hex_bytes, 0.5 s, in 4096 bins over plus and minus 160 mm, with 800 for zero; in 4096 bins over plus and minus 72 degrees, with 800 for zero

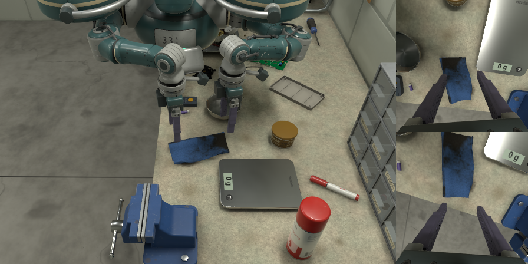R -63 708 724, 0 100 0, 24 0 -97, 60. L 84 707 758, -2 100 -1, 24 0 -97, 60. Camera 1735, 0 71 71, 100 0 0

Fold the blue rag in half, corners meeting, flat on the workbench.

done
